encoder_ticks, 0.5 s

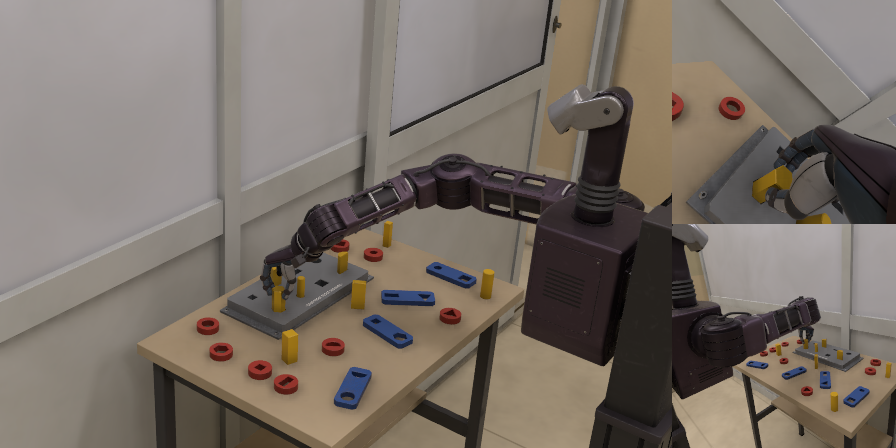R joints 90 -2 -107 63 60 -61 76, 617 105 66, 2 0 -100, 100 5 2, 19, tips 13 24 104, 20 56 105, 5 56 105, -9 35 47, -18 35 43. Torso joints 601. Base. Camera -451 1395 1051, 53 -72 -44, -79 -61 5
3077,2029,831,2765,2732,1359,2911,19,13,24,104,20,56,105,5,56,105,-9,35,47,-18,35,43,601,0,0,2048

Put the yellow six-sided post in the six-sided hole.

3072,2029,830,2764,2727,1361,2913,22,12,22,104,20,58,105,5,58,105,-9,35,47,-18,35,43,601,0,0,2048
